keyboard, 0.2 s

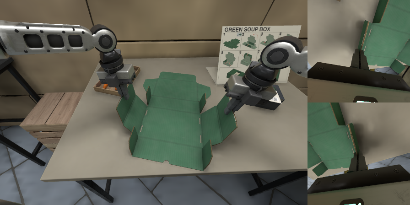R 256 340 291, -13 99 3, 97 14 -20, 2. L -108 341 365, 14 99 -3, 97 -14 -20, 2. Base. Head 11 46. Camera 479, 0 72 70, 100 0 0

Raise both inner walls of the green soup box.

R> a24 r8 w5 k1 l8 x2 L> d25 r8 s6 i1 j8 x2
